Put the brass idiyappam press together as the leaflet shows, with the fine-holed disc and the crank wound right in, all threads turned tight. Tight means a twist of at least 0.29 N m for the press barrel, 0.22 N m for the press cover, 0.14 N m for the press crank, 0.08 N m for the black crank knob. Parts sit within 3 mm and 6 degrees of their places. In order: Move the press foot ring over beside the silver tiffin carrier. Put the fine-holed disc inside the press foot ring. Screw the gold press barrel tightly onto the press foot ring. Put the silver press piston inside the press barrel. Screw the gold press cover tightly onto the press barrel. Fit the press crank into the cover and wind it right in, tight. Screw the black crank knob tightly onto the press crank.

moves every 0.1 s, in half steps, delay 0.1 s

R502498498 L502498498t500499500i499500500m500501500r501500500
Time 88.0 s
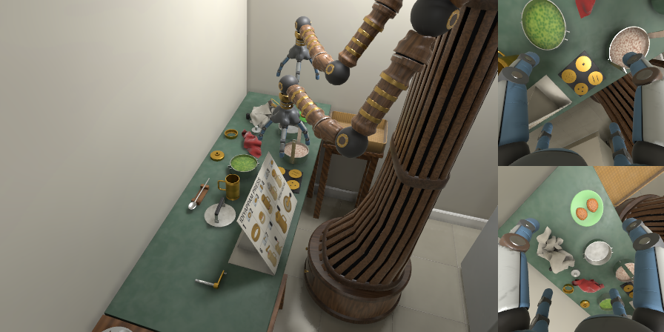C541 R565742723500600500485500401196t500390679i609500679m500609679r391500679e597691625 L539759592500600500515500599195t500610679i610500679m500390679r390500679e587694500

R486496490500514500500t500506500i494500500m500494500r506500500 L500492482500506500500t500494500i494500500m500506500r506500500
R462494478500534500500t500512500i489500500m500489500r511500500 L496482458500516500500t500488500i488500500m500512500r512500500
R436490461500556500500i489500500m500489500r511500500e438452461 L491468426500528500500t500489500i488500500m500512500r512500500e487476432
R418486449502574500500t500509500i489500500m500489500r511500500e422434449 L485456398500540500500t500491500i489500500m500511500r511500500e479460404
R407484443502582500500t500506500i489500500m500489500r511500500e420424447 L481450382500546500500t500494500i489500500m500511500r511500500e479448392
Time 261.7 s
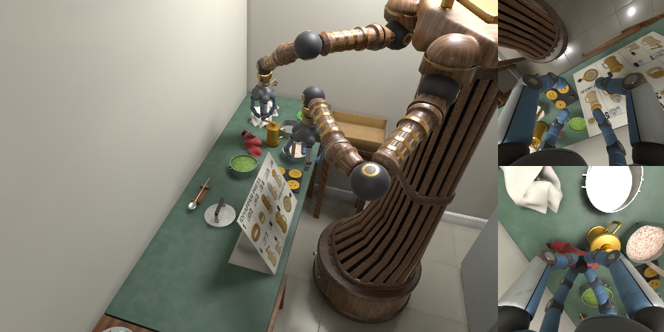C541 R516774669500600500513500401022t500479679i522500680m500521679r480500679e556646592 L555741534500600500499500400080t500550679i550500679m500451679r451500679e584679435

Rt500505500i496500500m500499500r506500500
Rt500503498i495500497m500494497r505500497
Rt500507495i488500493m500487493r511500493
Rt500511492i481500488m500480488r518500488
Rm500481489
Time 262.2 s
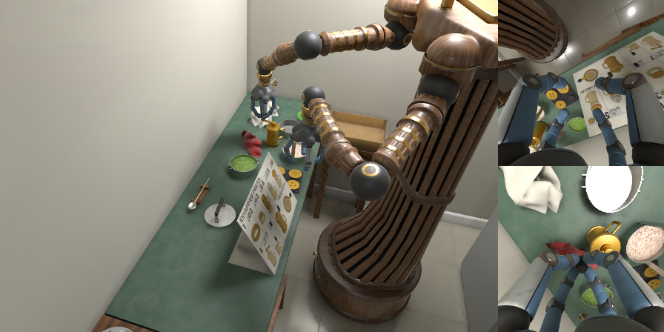C541 R516774669500600500513500401018t500482679i520500679m500519679r482500679e556646592 L555741534500600500499500400080t500550679i550500679m500451679r451500679e584679435

R502498502m500482490
Ri483501490
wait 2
R502498502500506502500
R502500502500540502500
R502500502500578500500e497508504
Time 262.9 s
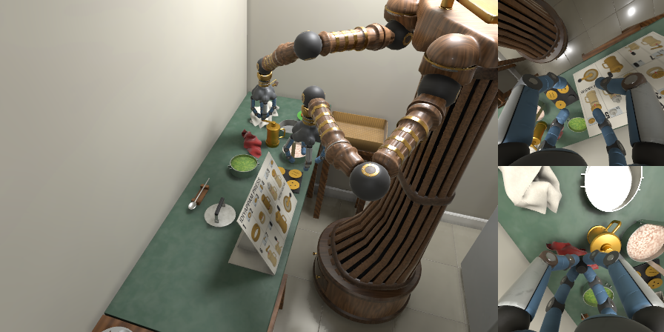C541 R516774669500600500508500400017t500482678i519499679m500519679r483500678e556646592 L555741534500600500499500400080t500550679i550500679m500451679r451500679e584679435

R502500502500594500500e497500506
R502502502500596500500
R502500502500596500500e497506506
R502500502500596500500
R502500502500596500500e497504506
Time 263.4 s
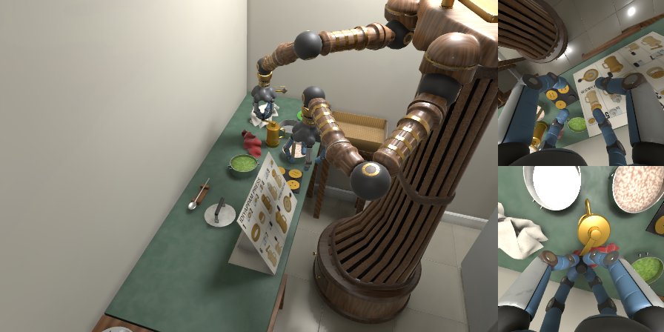C541 R516774669500600500428500431017t500482678i519499679m500518679r483500678e555646592 L555741534500600500499500400080t500550679i550500679m500451679r451500679e585679435

R502500502500596500500
R502500502500596500500e497504506
R502500502500596500500
R502500502500596500500e497504506
R502500502500596500500
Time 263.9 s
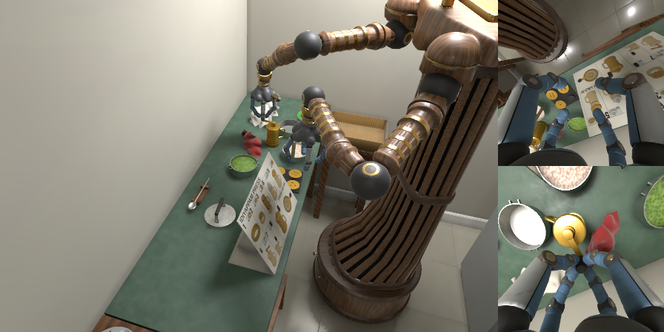C541 R516774669500600500401500515017t500482678i519499678m500518678r483500678e555646592 L555741534500600500499500400080t500550679i550500679m500451679r451500679e585679435

R502500502500596502500e497504506
R502500502500596502500
R502500502500596500500e497504506
R502500502500596500500
R502500502500596500500e497500508
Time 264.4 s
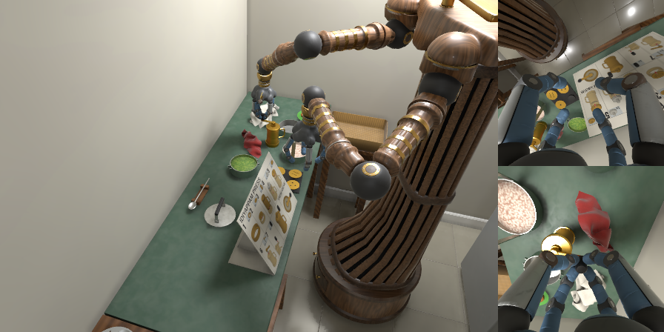C541 R516774669500600500451500587017t500482678i519499678m500518678r483500678e555646592 L555741534500600500499500400080t500550679i550500679m500451679r451500679e585679435

R502500502500596500500
R502500502500596500500e497504506
R502500502500596502500
R501500504500596502500e497504506
R502500502500596500500
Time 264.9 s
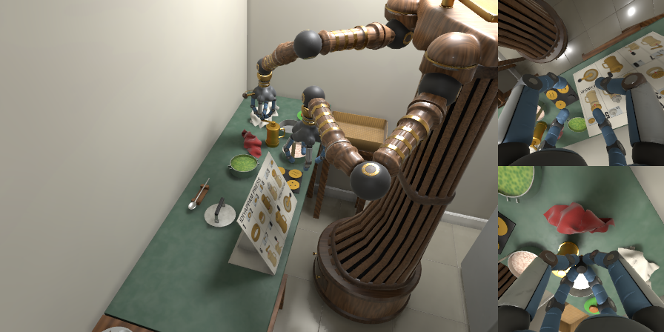C541 R516774669500600500539500592017t500482678i519499678m500518678r483500678e555645592 L555741534500600500499500400080t500550679i550500679m500451679r451500679e585679435

R502500502500596500500e497506506
R502500502500596500500
R502502502500596500500e497504506
R502502502500596500500
R502500502500596500500e497506506
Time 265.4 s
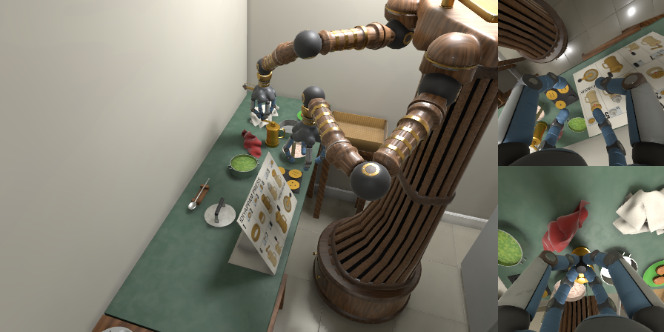C541 R516774669500600500597500525017t500482678i519499678m500518679r483500678e555645592 L555741534500600500499500400080t500550679i550500679m500451679r451500679e585679435

R502500502500596500500
R502502502500596500500e497506506
R502502502500596500500
R504500503500596500500e497504506
R504500503500592500500
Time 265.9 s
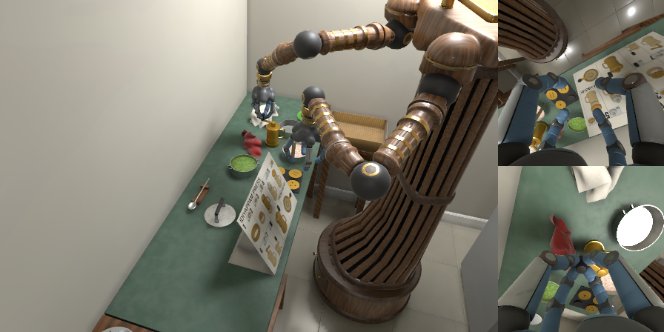C541 R516775669500600500579500439017t500482678i519499678m500518678r483500678e555645593 L555741534500600500499500400080t500550679i550500679m500451679r451500679e585679435

R504502503500562500500e497506506
R504500503500526500500
hold
hold
Rt500509495i485502492m499485491r514500492
Rt500504498i494501497m500494497r506500497
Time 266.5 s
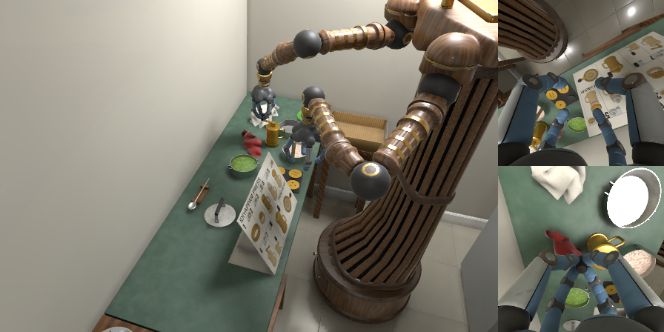C541 R516775669500600500551500414017t500482678i519499678m500518678r483500678e555645593 L555741534500600500499500400080t500550679i550500679m500451679r451500679e585679435

R504498503t500499500i501500500m500501500r499500500
Rt500499500
R504498503t500498500i502500500m500502500r499500500
R504498503500494500500t500498500i502500500m500502500r498500500
R504498503500460500500t500496500i504500500m500504500r497500500e500502500
R504498503500424500500t500497500i503500500r497500499
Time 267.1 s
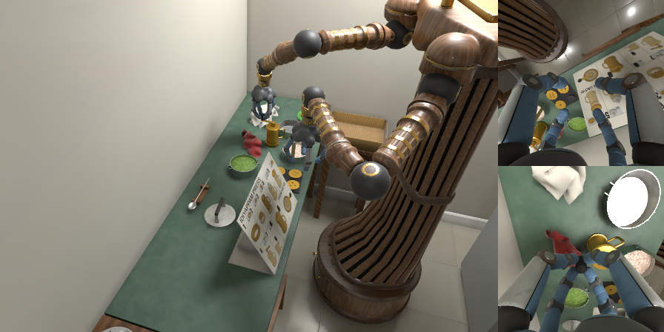C541 R516774669500600500552500415023t500479678i521499679m500521679r480500679e555645593 L555741534500600500499500400080t500550679i550500679m500451679r451500679e585679435

R502498502500410502500t500499500e500504500
R502498502500408502500e497502506
R502500502500408500500t500499500r498500500
R502500502500406500500i501500500m500501500e497504506
R502500502500406500500i501501500
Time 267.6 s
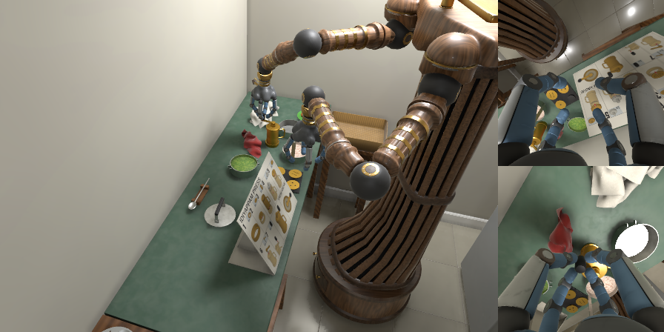C541 R516774670500600500598500479028t500477678i524499679m500524679r477500678e555645592 L555741534500600500499500400080t500550679i550500679m500451679r451500679e585679435

R502498502500408500500e500504500
R502500500500408500500
R502498502500408500500e497502506
R504498503500406500500t500499500
R502500502498406502500
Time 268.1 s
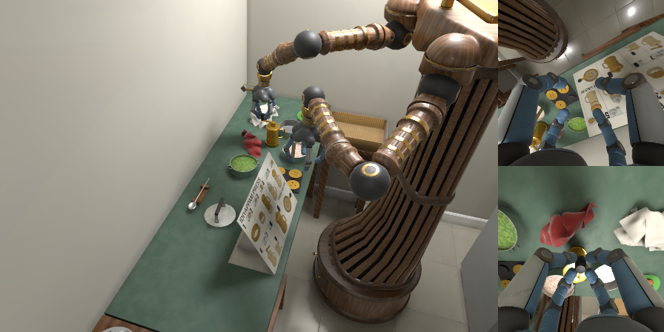C541 R516774669500600500578499562030t500475678i525500679m500525679r475500678e555645592 L555741534500600500499500400080t500550679i550500679m500451679r451500679e585679435

R504500501498408500500e497504506
R502498502500408500500
R502498502500408500500e500506500
R504500503500406500500
R502500502500406500500e497502506
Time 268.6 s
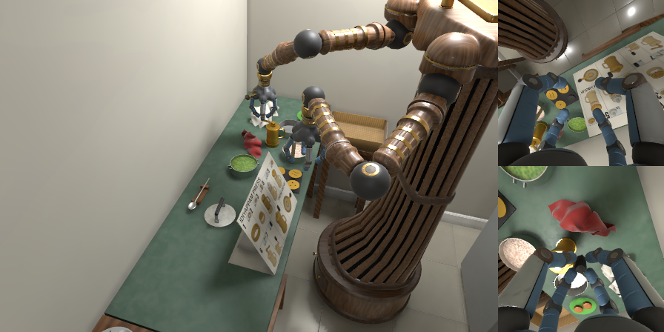C541 R516774669500600500510500599031t500475678i525500679m500525679r475500678e555645592 L555741534500600500499500400080t500550679i550500679m500451679r451500679e585679435

R502500502500408500500
R502500502498408500500
R504500503498408500500e497504506
R502498502500408502500
R502498502500406502500e500506498
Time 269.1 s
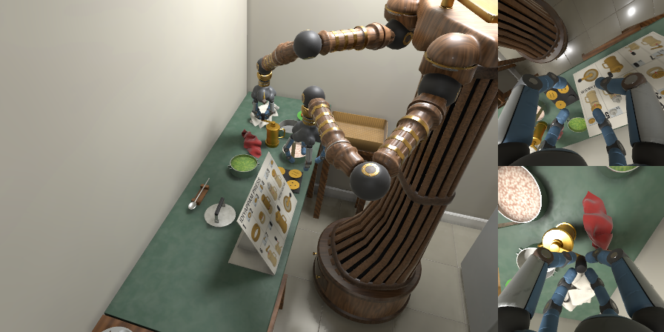C541 R516774669500600500424500564031t500475678i525500679m500525679r475500678e555645593 L555741534500600500499500400080t500550679i550500679m500451679r451500679e585679435

R504500501500406500500e500504500
R502500500500408500500
R502500502500408500500e500506500
R502498502500408500500
R504498503500408500500e497506504
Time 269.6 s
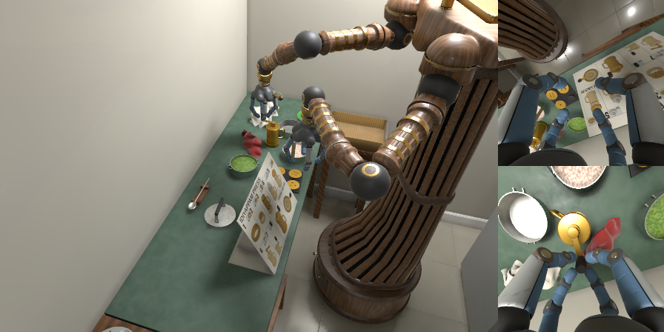C541 R516774669500600500402500482031t500475678i525500679m500525679r475500678e555645592 L555741534500600500499500400080t500550679i550500679m500451679r451500679e585679435

R504498503500406500500e497500506
R502500502500418500500
R504500503500454500500
R502498502
hold
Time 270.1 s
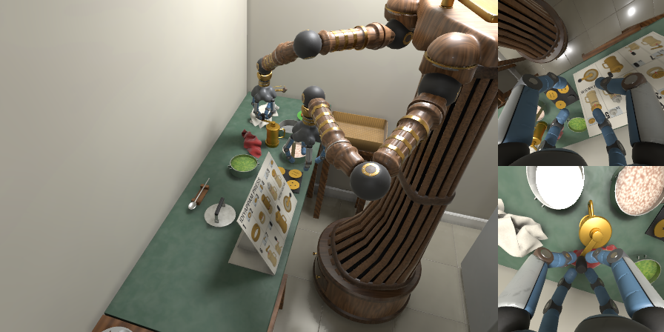C541 R516774670500600500439500421031t500475678i525500679m500525679r475500678e555645592 L555741534500600500499500400080t500550679i550500679m500451679r451500679e585679435

hold
Rt500503500i496500500m500496500r503500500
Rt500504500i495500500m500495500r504500500
Rm500495500
Rt500504501i495500500m500494500r504500501
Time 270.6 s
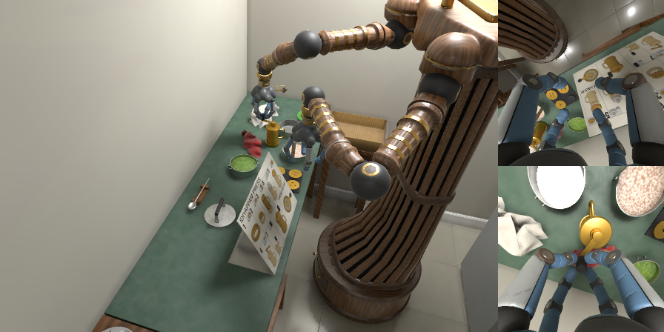C541 R516774670500600500439500421025t500478678i522500679m500522679r478500678e555645592 L555741534500600500499500400080t500550679i550500679m500451679r451500679e585679435

Rt500504501i495500500m500494500r504500501
Rt500504500i499500500m500499499r505500500
Rt500502499i498500499m500497498r502500499
Rt500506496i491500495m500490494r508500495
Rt500509495i485500492m500483492r514500492
hold
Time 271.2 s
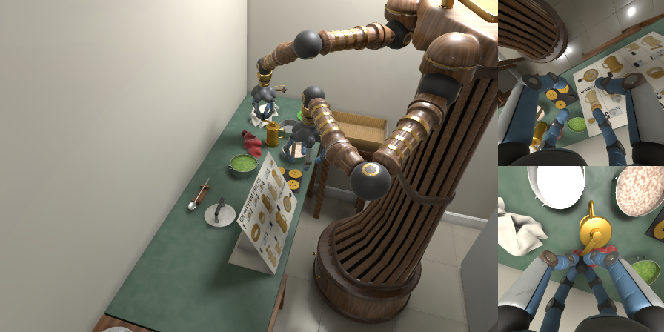C541 R516774669500600500439500421019t500481679i520500679m500520679r481500679e555645592 L555741534500600500499500400080t500550679i550500679m500451679r451500679e585679435

Rm501485493
Rr512501494
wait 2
R504500503500512500500
R504500503500546500500e497504506
R504502503500578500500m500485492r513500493
R504502503500592500500t500510495i484501492m500483491r515500492e500506500
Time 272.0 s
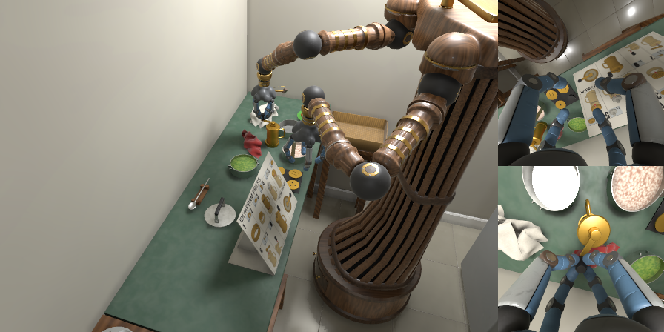C541 R516774669500600500428500431018t500482679i519500679m500519679r482500679e555645592 L555741534500600500499500400080t500550679i550500679m500451679r451500679e585679435

R504502503500594500500t500511494i482501490m500481490r517500491e497506506
R502502502500592500500t500512494m500480489r517500490
R502502502500592500500i482501490e497504506
R504502503500594500500m500481489
R504502503500594500500e497506506
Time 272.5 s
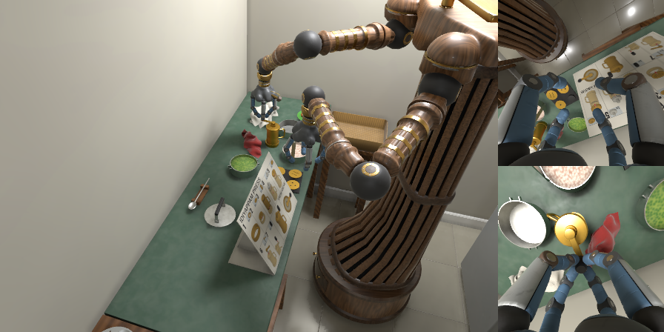C541 R516774669500600500401500511017t500482679i519500679m500518679r482500679e555645592 L555741534500600500499500400080t500550679i550500679m500451679r451500679e585679435

R502502502500592500500
R502502502500592500500e497504506
R502502502500592500500
R502502502500594500500e497504506
R502502502500594500500
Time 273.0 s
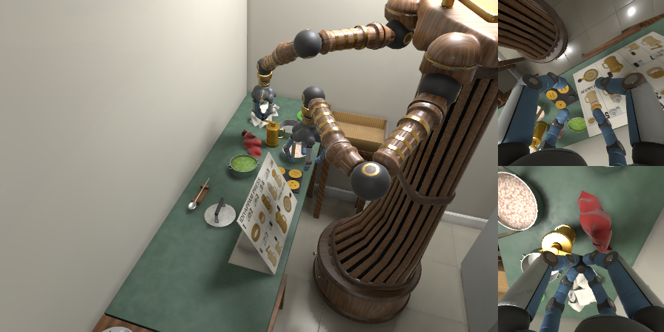C541 R516774669500600500446500584017t500482679i519500679m500518679r482499679e555645593 L555741534500600500499500400080t500550679i550500679m500451679r451500679e585679435

R502502502500592500500e497506506
R504502503500592500500
R504502503500594502500e500506500
R502502502500594502500
R502502502500592500500e497504506
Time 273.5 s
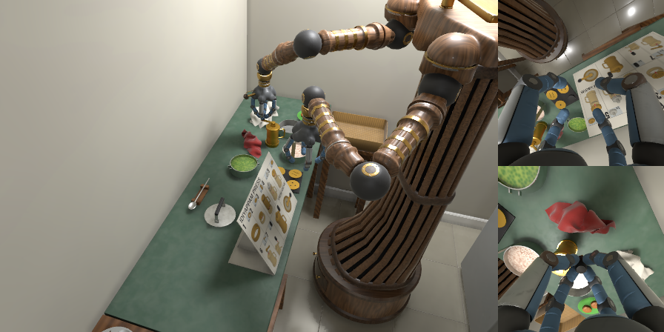C541 R516774669500600500531500595017t500482679i519500679m500518679r482499679e555645593 L555741534500600500499500400080t500550679i550500679m500451679r451500679e585679435

R502502502500592500500
R502502502500594500500e497508504
R504502503500594500500
R504502503500592500500e497506506
R504502503500592500500
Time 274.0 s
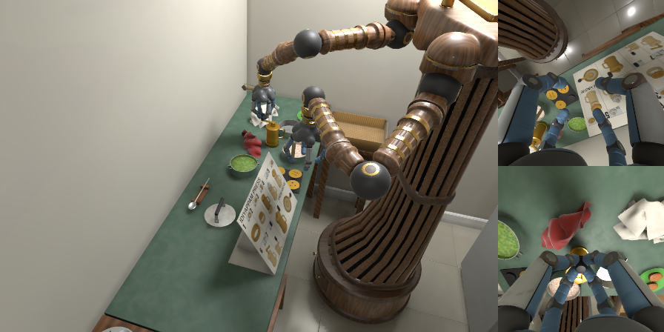C541 R516775669500600500593500536017t500482679i518500679m499518679r482499679e555645592 L555741534500600500499500400080t500550679i550500679m500451679r451500679e585678435

R504502503500594500500e497506506
R504502503500594500500
R504502503500592500500e497506506
R504502503500592500500
R504502503500594500500e497506506
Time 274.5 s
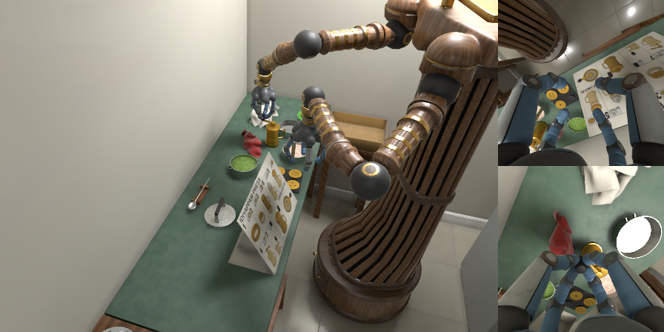C541 R516775669500600500587500451017t500482679i518500679m499518679r482499679e555645593 L555741534500600500499500400080t500550679i550500679m500451679r451500679e585679435

R504502503500576500500t500512493i482502490m502481490r517502491
R504502503500538500500
hold
hold
Rt500509495i485501492m501485492r514501493
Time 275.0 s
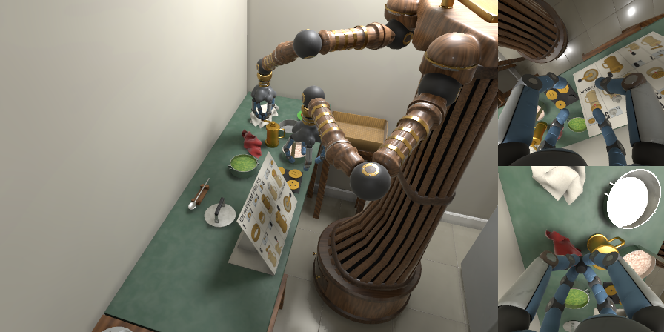C541 R516774669500600500551500414018t500482679i518500679m500519679r481500679e555645593 L555741534500600500499500400080t500550679i550500679m500451679r451500679e585679435

R504500503t500504498i494500497m500494497r505500497
Rt500499500i501500500m500501500r499500500
R502500502t500499500i501500500m500501500r499500500
Rt500498500i502500500m500502500r499500500
R502498502500494500500t500498500i502500500m500502500r498500500
R502498502500460500500t500495500i505500500m500506500r495500500e497502506
R502500500498424500500m501505499r495500499
R502500500498408502500r496500500e497506506
R504500503500406502500m501501500r498500500e500502500
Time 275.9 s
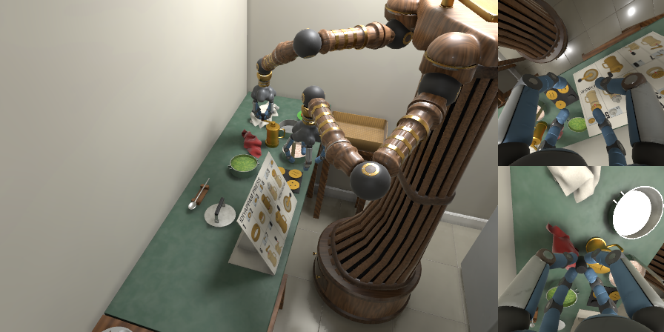C541 R516774669501600500574500433029t500476679i523500679m499524679r476500679e555645593 L555741534500600500499500400080t500550679i550500679m500451679r451500679e585679435

R504498503500406500500
R502498500500406500500e500504500
R502498502500406500500
R502498502500408500500e497502506
R502500502500406500500
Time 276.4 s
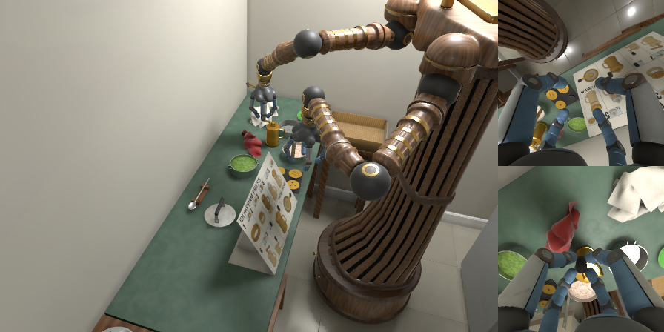C541 R516774669500600500599500515031t500475679i525500679m500526679r475500679e555645593 L555741534500600500499500400080t500550679i550500679m500451679r451500679e585679435

R502500502500406502500e497504506
R504500503498406502500
R504498503500406500500e497504506
R504500503500410500500
R502498500500440500500
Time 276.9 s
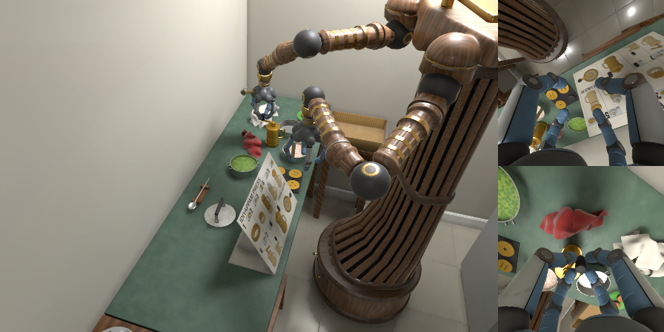C541 R516774670500600500550500587031t500475679i525500679m500525679r475500679e555644593 L555741534500600500499500400080t500550679i550500679m500451679r451500679e585679435

R502500502500476500500
hold
hold
Rt500502500i498500500m500497500r501500500
Rt500505500i494500500m500494500r505500500
Rt500505500m500494499
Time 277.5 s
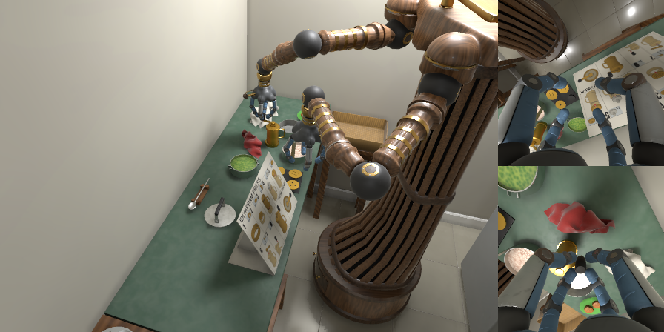C541 R516775669500600500525500597030t500475679i525500679m500525679r475500679e555645593 L555741534500600500499500400080t500550679i550500679m500451679r451500679e585679435

Rt500505500i494500499m500493499r505500500
Rt500505500i494500500m500494500r505500500
Rt500500499i497500500m500499500r505500500
R504502503t500504498i495500497m500494497r505500497
R504508501t500509495i488500492m500488492r511500493
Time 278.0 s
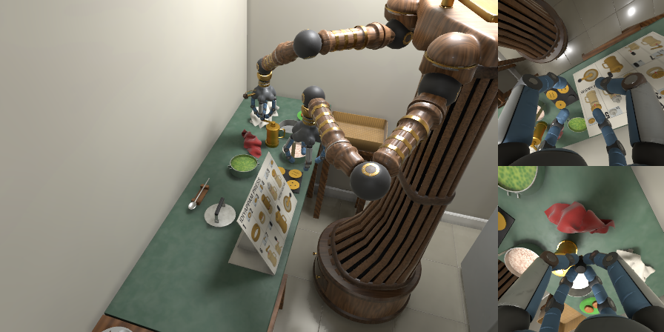C541 R516774669500600500525500597020t500480680i519500680m500519680r480500680e555645592 L555741534500600500499500400080t500550679i550500679m500451679r451500679e585679435

R502510500t500513493i482500489m499482489r517500489
R502508502
hold
Rm500483490
hold
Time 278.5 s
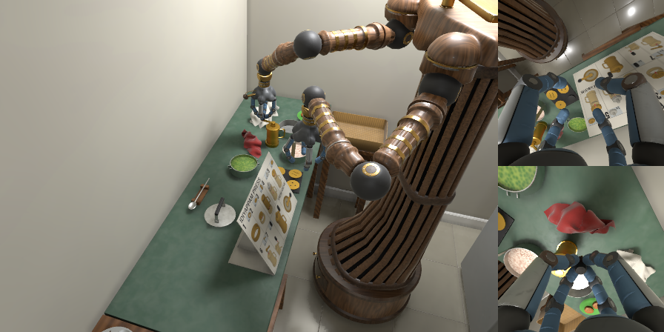C541 R516775669500600500525500597017t500482678i518500678m500518678r481500678e555646593 L555741534500600500499500400080t500550679i550500679m500451679r451500679e585679435

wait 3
R504506501500502500500
R504506503500522500500
R504506503500548500500
R504506503500562500500
R502506502500564500500
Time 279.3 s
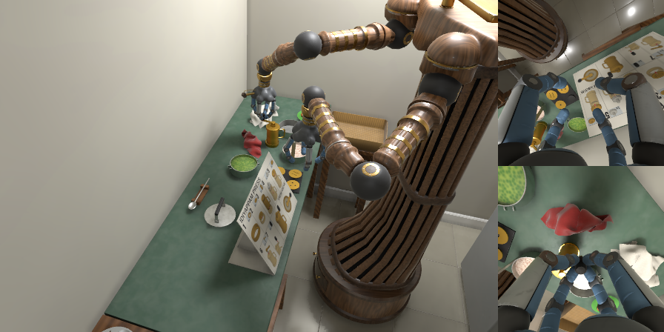C541 R516775669500600500546500589017t500482678i518500678m500518678r481500678e555646592 L555741534500600500499500400080t500550679i550500679m500451679r451500679e585679436

R502506502500566500500
R504506501500566500500
R504506501500566500500
R502506500500566500500
R502508500498566500500
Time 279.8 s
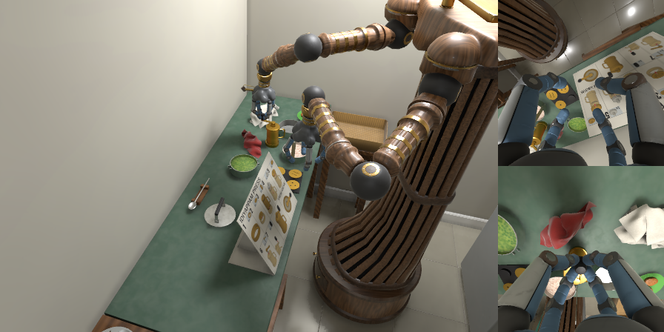C541 R516775669500600500586500551017t500482678i518500678m500518678r481500678e556648591 L555741534500600500499500400080t500550679i550500679m500451679r451500679e585679436

R502508502498564500500
R502506502500564500500
R504506501500566500500
R504506501500566500500
R502508500500566500500
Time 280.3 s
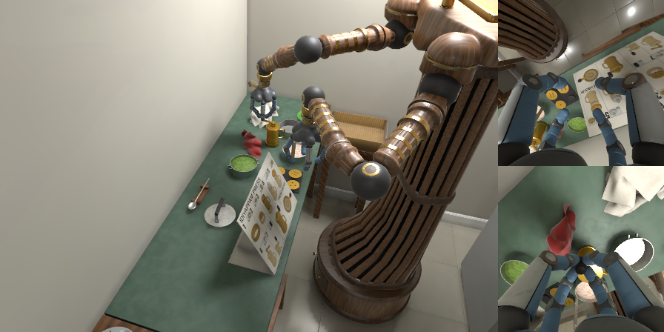C541 R516775669500600500599500486017t500482678i518500678m501518678r481500678e556649591 L555741534500600500499500400080t500550679i550500679m500451679r451500679e585679436

R502508500500566500500
R504506501500566500500
R504506503500566500500
R502508502498566500500i483501490m498483491r515498492
R502508500498566500500
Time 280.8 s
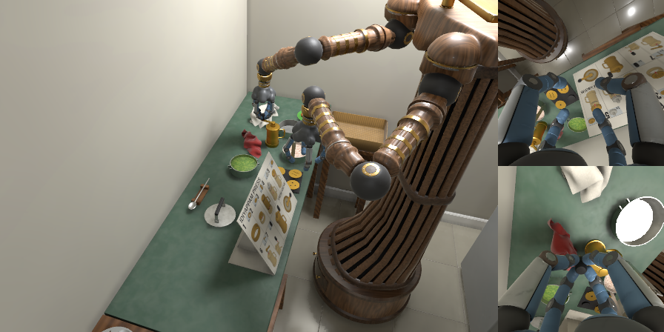C541 R516775670500600500573500432017t500482678i518499678m502518678r482501678e556651590 L555741534500600500499500400080t500550679i550500679m500451679r451500679e585679436

R502508500500548500500
R502506500500522500500
Ri482503490m495483491r514496493
hold
hold
R502502500498476502500
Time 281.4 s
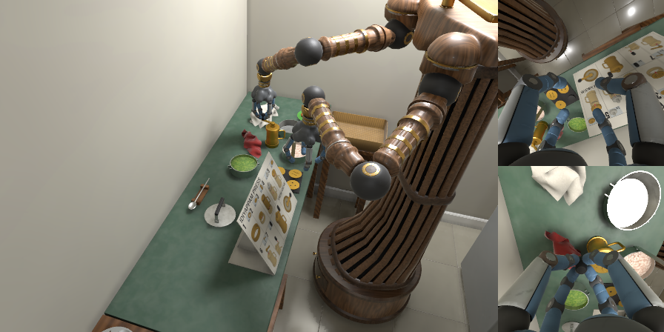C541 R517775670500600500552500414017t500482678i519499678m503518678r482501678e556651590 L555741534500600500499500400080t500550679i550500679m500451679r451500679e585679436

R500502498498454502500t501511494i482504490m494483491r514495492
R500504498500466500500
R500504500500488500500
R502504500t501511494m498483490
hold
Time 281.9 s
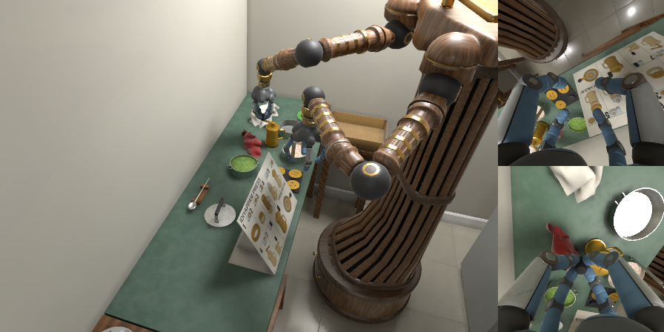C541 R516775670500600500569500428017t500482678i518500678m500518678r481500678e557652589 L555741534500600500499500400080t500550679i550500679m500451679r451500679e585679435

R502500502
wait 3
Rt501511494i483501490r515498491
R502500502
hold
hold
Rt501511494i484501491m499483491r515498492
Rt500505497i492501496m499492496r507499496
R502502500t500499500i500500501m499500500r500500501
Ri501500500m500501500r499500500
Rt500498500i502500500m500502500r498500500
Ri502500499m500502499r498500499
Rt500497499i503500499m500503499r497500499
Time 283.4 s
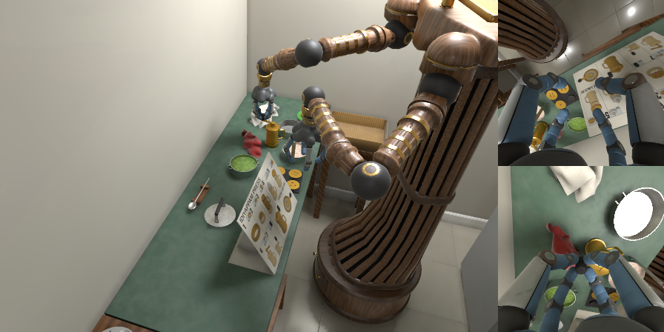C541 R516775670500600500569500428022t500480678i520500679m500521679r479500678e557652589 L555741534500600500499500400080t500550679i550500679m500451679r451500679e585679435

Rt500491500i510500500m500509500r491500500
Rt500485501i516500500m500514501r485500501
Rt500484501i517500501m500516501r483500501
Rm500512501r488500501
hold
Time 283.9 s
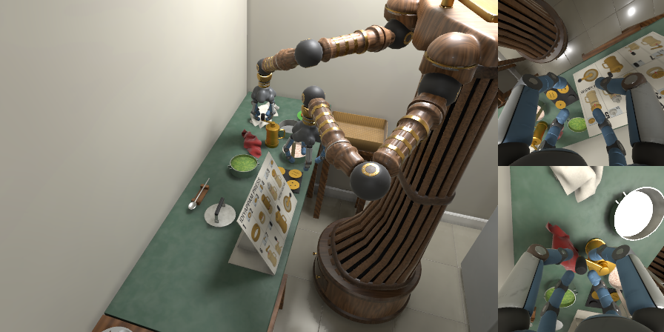C541 R516775669500600500569500428048t500466679i534500678m500533679r467500678e557652589 L555741534500600500499500400080t500550679i550500679m500451679r451500679e585679435

Rt500498500
hold
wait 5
R502484502
R502460502
R502430500e505458491
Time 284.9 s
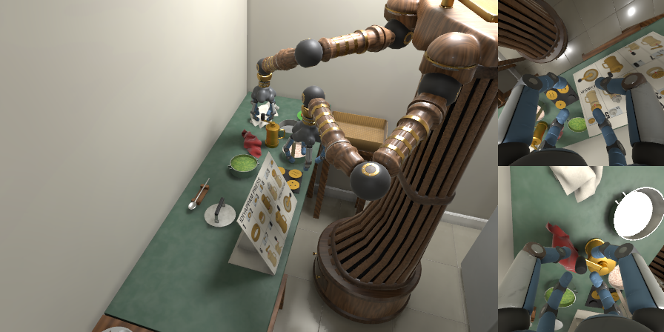C541 R516774670500600500569500428060t500460679i540500679m500539679r461500679e557652589 L555741534500600500499500400080t500550679i550500679m500451679r451500679e585679435

R502408500e507442491
R504402503e510446489
R504414503e509454493
R502434502e507464497
R501458504e502480502
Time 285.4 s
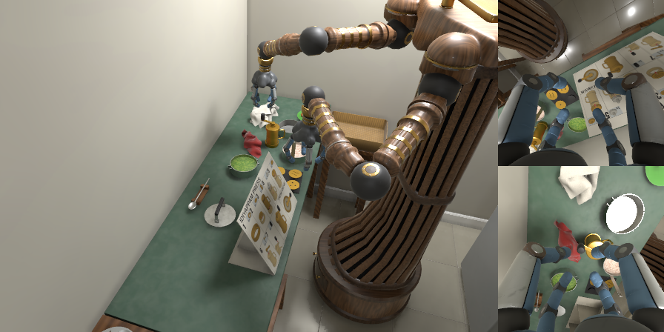C541 R516752669500600500569500428060t500460679i540500679m500539679r461500679e560637585 L555741534500600500499500400080t500550679i550500679m500451679r451500679e585679435

R501476504
R502490502
hold
hold
hold
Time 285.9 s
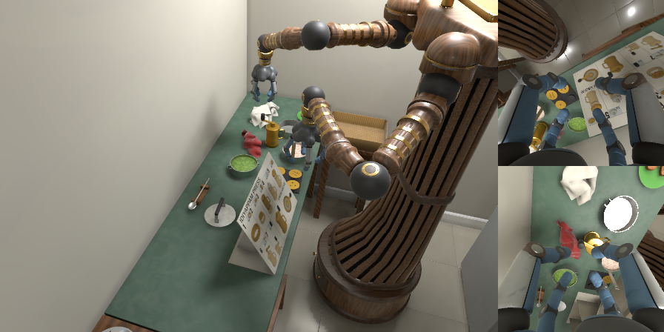C541 R516746670500600500569500428060t500460679i540500679m500539679r461500679e560634585 L555741534500600500499500400080t500550679i550500679m500451679r451500679e585679435

hold
hold
R504498501
hold
hold
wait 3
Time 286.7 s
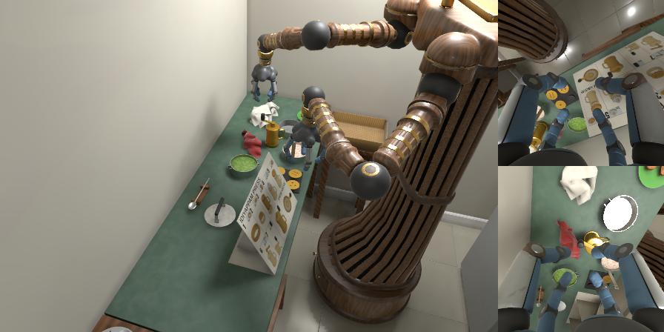C541 R517745669500600500569500428060t500460679i540500679m500539679r461500679e561633584 L555741534500600500499500400080t500550679i550500679m500451679r451500679e585679435

hold
hold
hold
hold
hold
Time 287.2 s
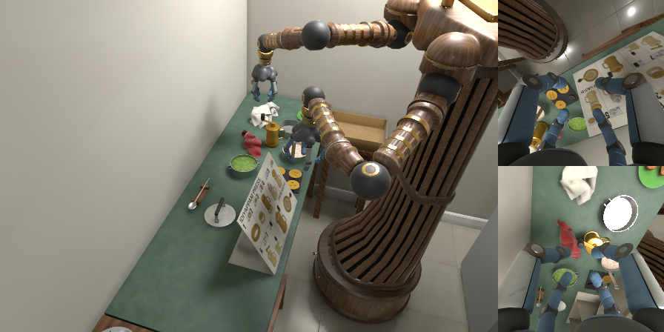C541 R516745669500600500569500428060t500460679i540500679m500539679r461500679e561633584 L555741534500600500499500400080t500550679i550500679m500451679r451500679e585679435

done
